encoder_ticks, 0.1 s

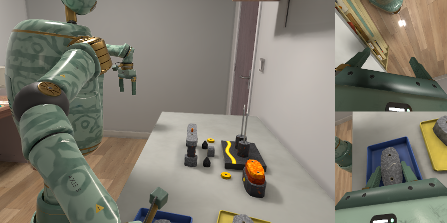R joints 116 130 -136 55 -70 105 -163, 66 -626 28, 56 53 -63, 68 -73 -1, 54. L joints 103 56 -96 128 125 -105 114, 382 220 183, 0 0 -100, -15 99 0, 110. Torso joints 329. Base. Camera -141 -972 422, 53 80 -26, 84 -55 2
3367,3522,501,2678,1252,3241,197,54,3220,2686,957,3505,3468,851,3339,110,329,0,0,2048

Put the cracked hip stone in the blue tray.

3366,3529,503,2690,1250,3224,205,69,3220,2686,957,3505,3469,851,3339,110,329,0,0,2048
